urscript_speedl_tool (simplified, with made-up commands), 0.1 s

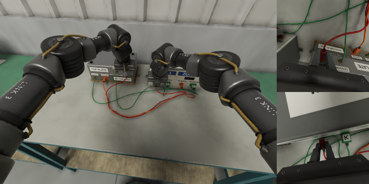R 114 570 584, 4 94 35, 99 0 -11, 17. L -70 506 609, 3 95 32, -99 0 11, 17. Base. Head 3 48. Camera 620, 0 74 67, 100 0 0

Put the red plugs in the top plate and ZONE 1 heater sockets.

right: speedl(in_tool([0.041, 0.007, 0.014, 0.00, 0.00, 0.00]), a=5)
right: rq_move(255)
left: speedl(in_tool([-0.036, 0.001, 0.011, 0.00, 0.00, 0.00]), a=5)
left: rq_move(255)
set_base([-0.005, 0.000, 0.00])
set_head([0.00, 0.00])
